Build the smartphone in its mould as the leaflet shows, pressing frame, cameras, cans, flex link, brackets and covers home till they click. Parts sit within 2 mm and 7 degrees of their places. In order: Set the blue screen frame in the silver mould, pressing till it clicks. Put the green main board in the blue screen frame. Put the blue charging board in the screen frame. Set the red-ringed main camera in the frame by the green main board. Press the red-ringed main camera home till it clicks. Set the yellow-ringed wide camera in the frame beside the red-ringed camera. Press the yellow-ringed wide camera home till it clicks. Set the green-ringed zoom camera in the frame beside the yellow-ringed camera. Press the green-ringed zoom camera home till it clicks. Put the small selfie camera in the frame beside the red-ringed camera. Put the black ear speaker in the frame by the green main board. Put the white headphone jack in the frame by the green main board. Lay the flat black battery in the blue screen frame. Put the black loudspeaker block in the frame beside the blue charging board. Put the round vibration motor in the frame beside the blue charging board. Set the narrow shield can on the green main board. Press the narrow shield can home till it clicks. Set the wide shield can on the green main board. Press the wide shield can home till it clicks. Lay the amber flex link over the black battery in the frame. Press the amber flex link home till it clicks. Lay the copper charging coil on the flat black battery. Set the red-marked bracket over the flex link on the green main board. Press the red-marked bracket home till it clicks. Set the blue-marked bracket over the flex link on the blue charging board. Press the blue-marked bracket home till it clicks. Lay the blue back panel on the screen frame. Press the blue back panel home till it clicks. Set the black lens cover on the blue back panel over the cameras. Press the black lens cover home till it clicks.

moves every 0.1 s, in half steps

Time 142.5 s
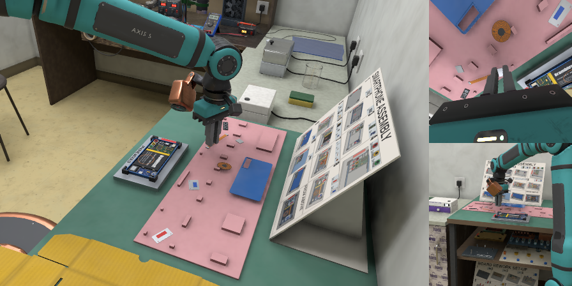C533 R510624433500600500428500430011

R348498474500420500500
R359504476500426500500
R391508483499444502500
R427508487499462502500
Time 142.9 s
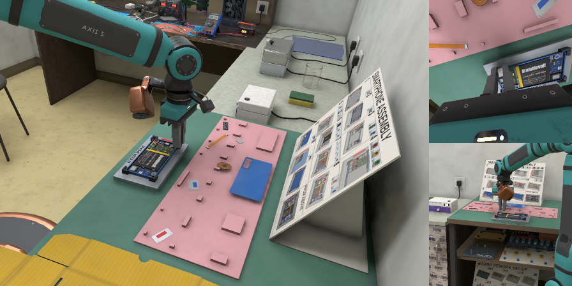C533 R488624430501600500462500407011

R458506493499480502500
R480502496
hold
hold
hold
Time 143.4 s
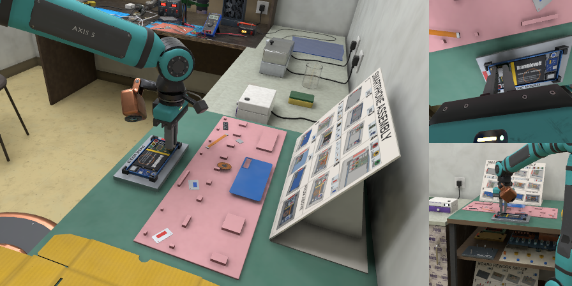C533 R483625429500600500471500404011

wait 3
R498502499
R498506499
R498508499
R498508499
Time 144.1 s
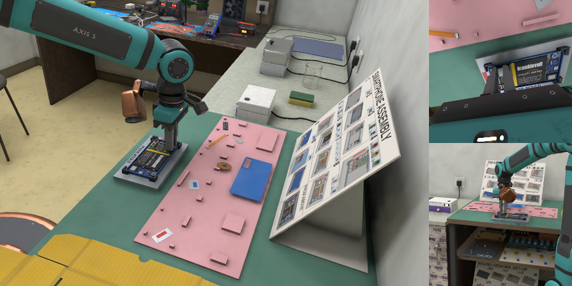C533 R483626429500600500470500404011

hold
R497502500
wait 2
R497498497
hold
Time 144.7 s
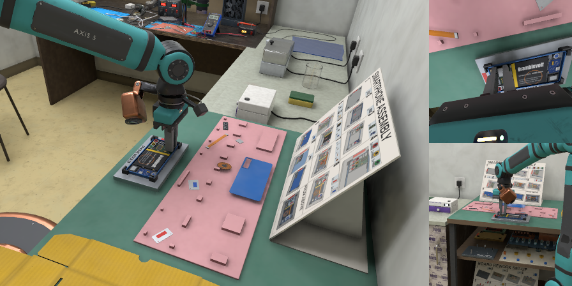C533 R483627429500600500470500404011

hold
hold
R498498499500500500504
hold
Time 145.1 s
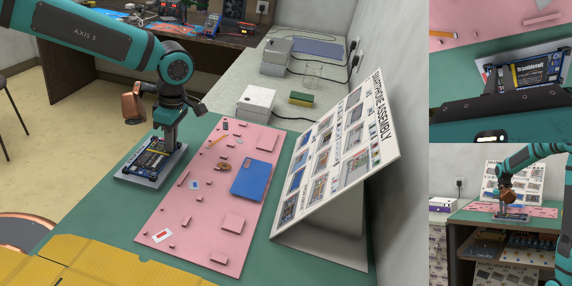C533 R483627429500600500470500404016

R498496499
R497492500
R497490500
R497488500
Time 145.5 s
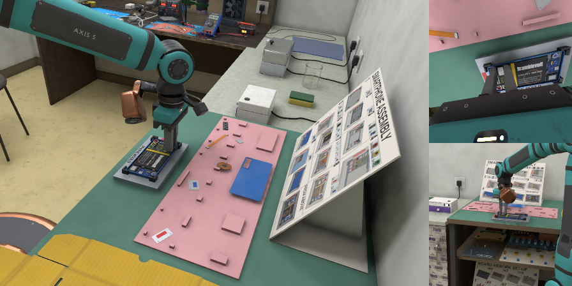C533 R483626429500600500470500404015

R498488499
hold
hold
hold
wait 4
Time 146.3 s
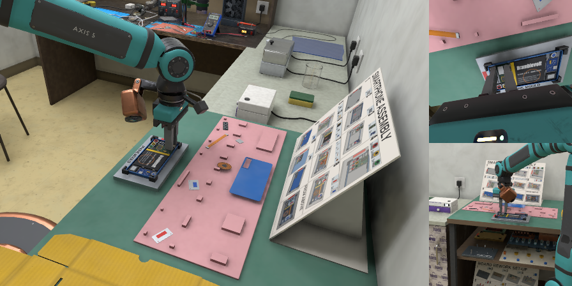C533 R483625429500600500470500404015

R496500499501500498484
R493500499
R490502499
R489502498
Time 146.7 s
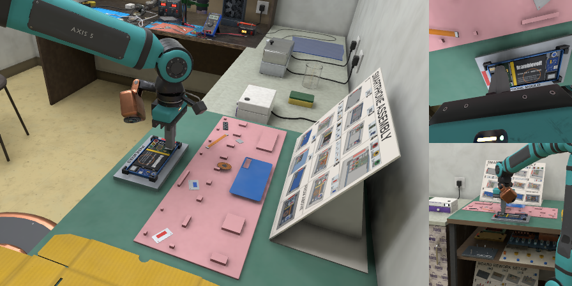C533 R482626429500600500470500404000

R491504498
R494506498
R496510499
R497514500
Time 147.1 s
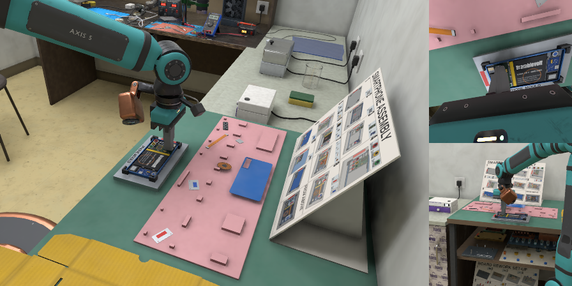C533 R482627428500600500470500404000

R497514500
R498514499
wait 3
R498500499
R500490500
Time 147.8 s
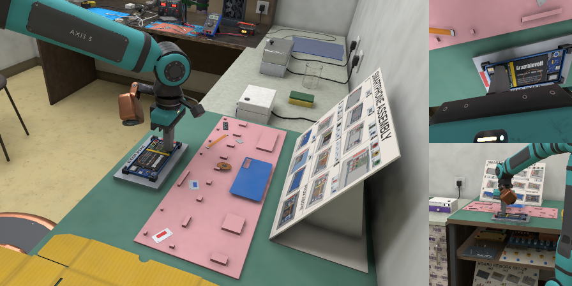C533 R482628428500600500470500404000

R506480502500508500500
R515472507500520500500
R532472515500542500500
R550480522500564500535
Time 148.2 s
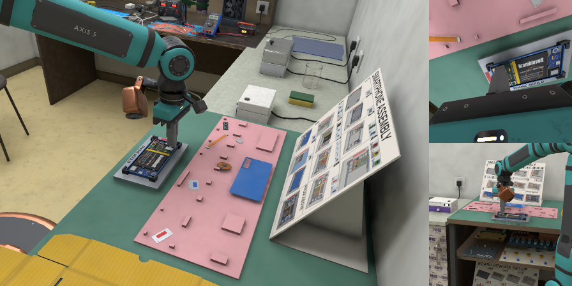C533 R484625429500600500462500407000

R566490528500584500500
R575494533500598500500
R581496535500604500500
R583496535501606498500
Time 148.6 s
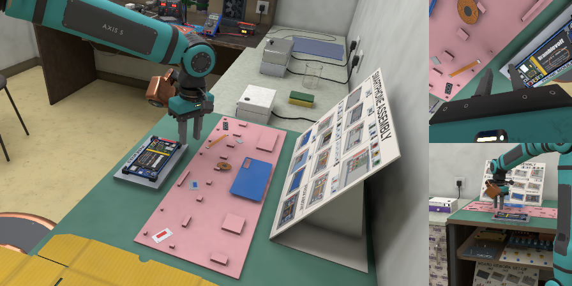C533 R495624434500600500423500436035

R583496535501606498500
R583496535501608498500
R583498535501608498500
R583498535501608498500
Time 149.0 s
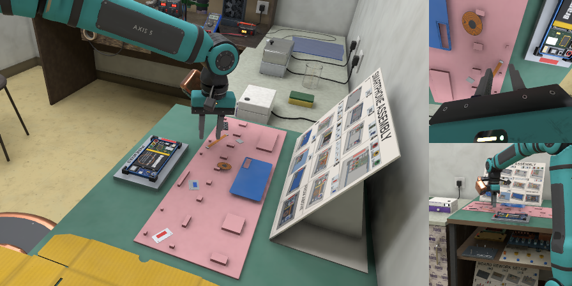C533 R510623441500600500400500496035

R583498535501606498500
R583496535500606500500
R581496535500604500500
R575496533498598499500
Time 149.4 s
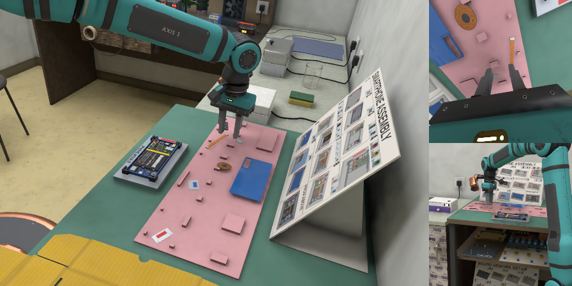C533 R522623446499600500411499545035

R560496525500580497500
R544498519500558497500
R523498510501534498500
R512496505
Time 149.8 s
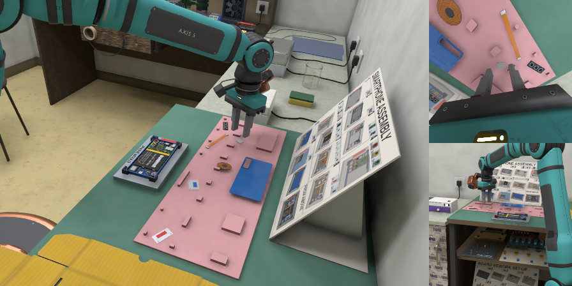C533 R530624450500600500434500575035

hold
hold
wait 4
R498508499500500500490
R498518499
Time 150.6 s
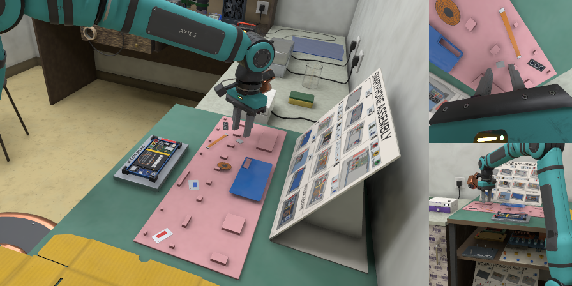C533 R531623450500600500435500576035

R498534499
R498540499
R498536499
R498524499
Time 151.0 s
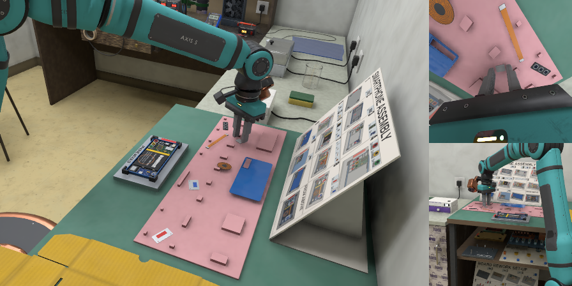C533 R531629450500600500435500576025

R498512499
hold
R497500500
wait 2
R497498500500500500492
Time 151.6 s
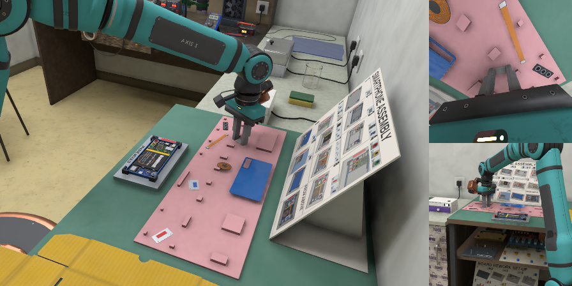C533 R531631450500600500435500576025

hold
hold
hold
R498500499
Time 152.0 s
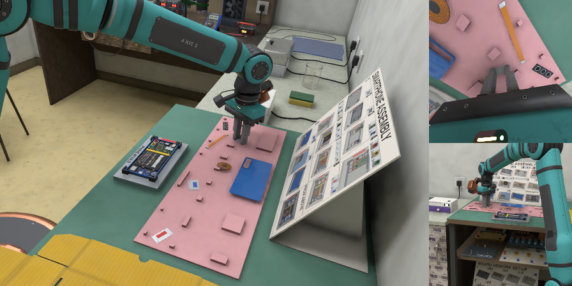C533 R531631450500600500435500576020

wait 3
R498488499
R496476499500502500500
R481460494500510500500
R459452486500520500500
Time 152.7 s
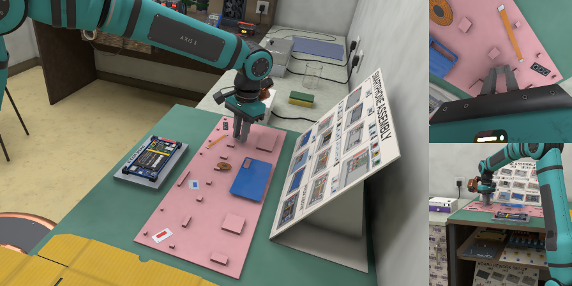C533 R531629450500600500436500577020

R421456472500540500500
R388468459500556500500
R357482448500572500500
R343490444500580500500
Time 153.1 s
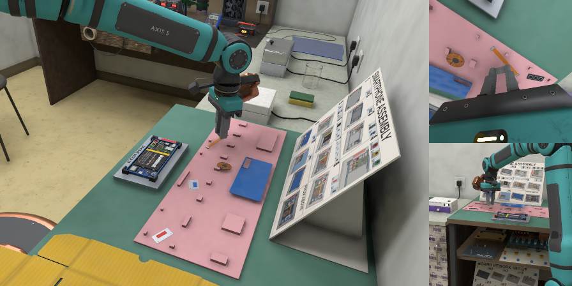C533 R513623443500600500463500593020

R334496441500584500500
R334498441500584500500
R341500442500580500500
R354502448499574502500
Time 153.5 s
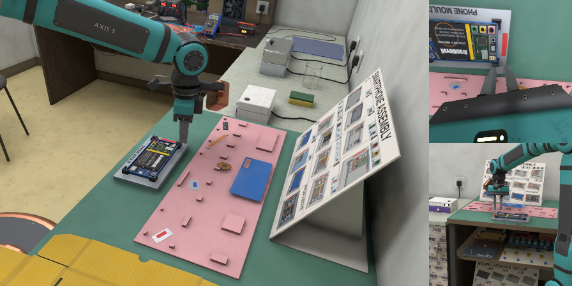C533 R488623434500600500507500600020

R386506460499558502500
R421508472499540502500
R456506483500522500500
hold
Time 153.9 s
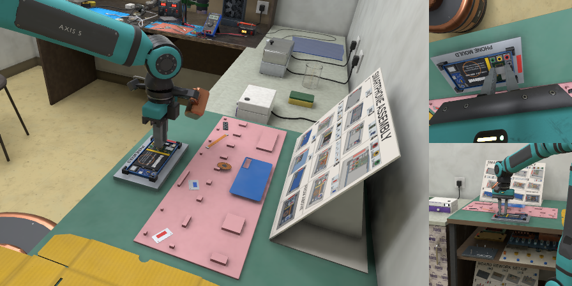C533 R476625430500600500529500596020

hold
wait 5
R498502499
R500506500
R500510500
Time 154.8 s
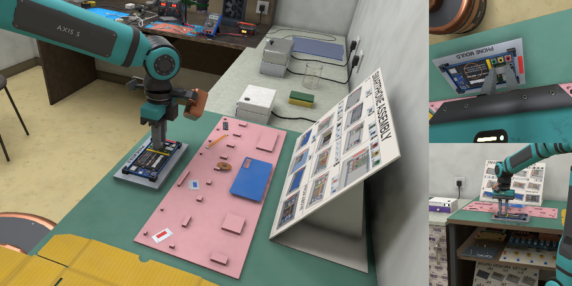C533 R475625430500600500529500596020

R500510500
hold
hold
hold
hold
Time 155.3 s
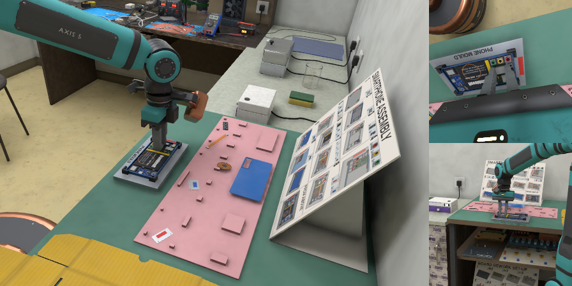C533 R476627430500600500529500596020

R497498497500500500504
hold
hold
R497494500
R497492500
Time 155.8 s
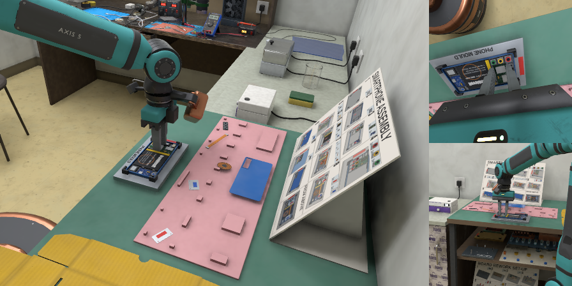C533 R476627430500600500529500596024

R497488500
R498488499
hold
hold
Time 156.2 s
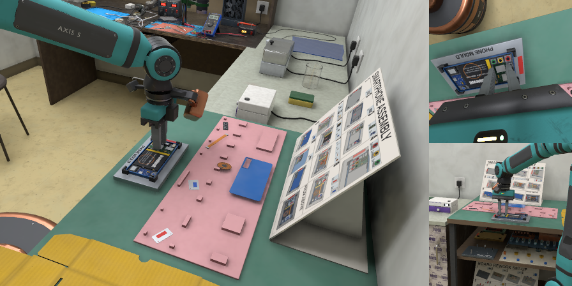C533 R475626430500600500529500596024

hold
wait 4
R497500500500500500476
R497504500
R497510500
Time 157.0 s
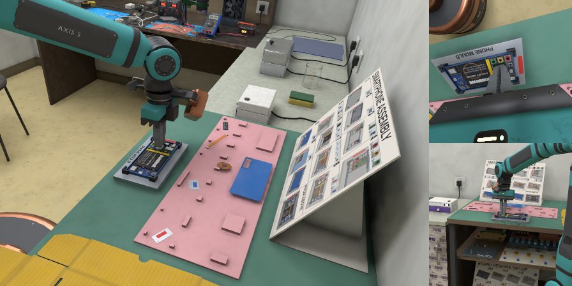C533 R475626430500600500529500596000

R498514499
R498518499
R498518499
hold
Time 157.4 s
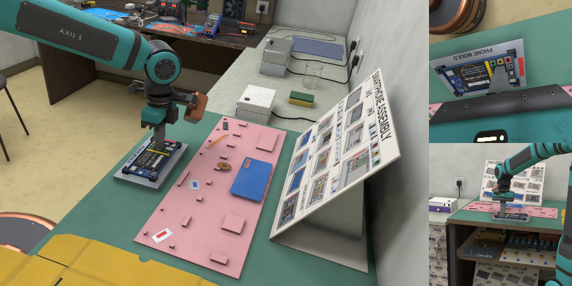C533 R475628430500600500529500596000

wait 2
R498502499
R498490499500498500500
R506480502500492500500
R519472509498480499500
R544474519498460499500
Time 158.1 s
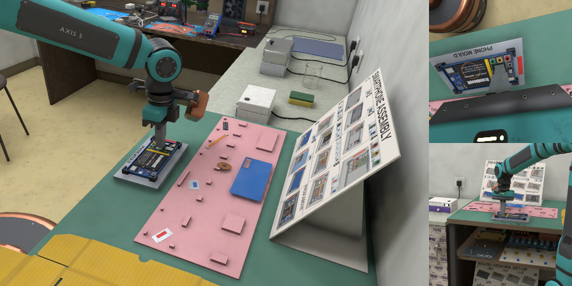C533 R476626430500600500526500597000

R568480532500438500530
R591488541500418500500
R603494546500404500500
R610496550500398500500
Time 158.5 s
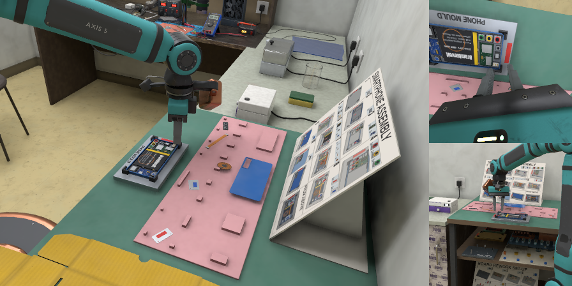C533 R489624436500600499488501599030

R612496551500396500500
R610496550500398500500
R603496546501406498500
R584498538501422498500
